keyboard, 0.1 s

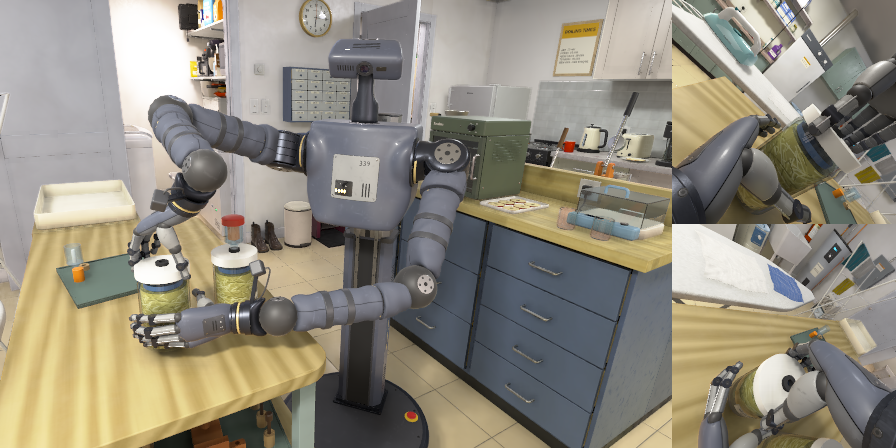R -321 333 723, 1 100 4, -97 0 26, 91, tips 15 -6 125, 21 99 125, 4 101 126, -12 97 122, -27 93 108. L -316 412 723, -83 5 55, 55 -1 83, 96, tips 16 21 118, 21 -115 119, 4 -115 121, -13 -115 117, -27 -110 98. Base. Camera 502, 1 31 95, 100 -4 0

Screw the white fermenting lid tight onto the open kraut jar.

R> f4 x15
